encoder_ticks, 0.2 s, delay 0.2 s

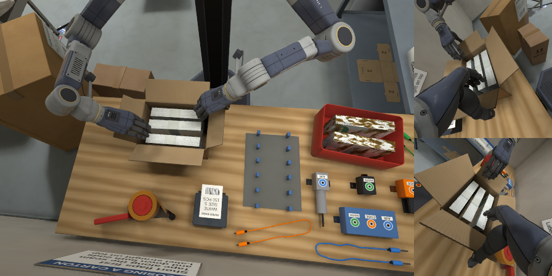R joints 48 65 -63 64 91 -93 -77, 529 -259 186, 0 -1 -100, 4 100 -1, 96, tips 15 -20 120, 21 106 124, 4 106 125, -13 107 122, -28 104 102. L joints 36 66 -80 94 85 -68 -31, 452 26 192, 0 0 -100, -13 99 0, 74, tips 15 -1 124, 21 -89 125, 4 -90 125, -13 -90 122, -27 -90 109. Torso joints 643. Base. Camera 811 64 926, -32 -7 -94, -6 100 -5
2592,2790,1329,2774,3089,990,1176,96,15,-20,120,21,106,124,4,106,125,-13,107,122,-28,104,102,2460,2799,1135,3115,3010,1271,1697,74,15,-1,124,21,-89,125,4,-90,125,-13,-90,122,-27,-90,109,643,0,0,2048

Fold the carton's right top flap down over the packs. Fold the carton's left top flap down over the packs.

2547,2812,1327,2828,3105,1012,1275,96,15,-7,124,21,106,124,4,106,125,-13,107,122,-28,104,102,2317,2834,1155,3077,2977,1296,1807,58,15,-6,125,21,-89,125,4,-89,125,-13,-90,122,-28,-92,109,642,0,0,2048
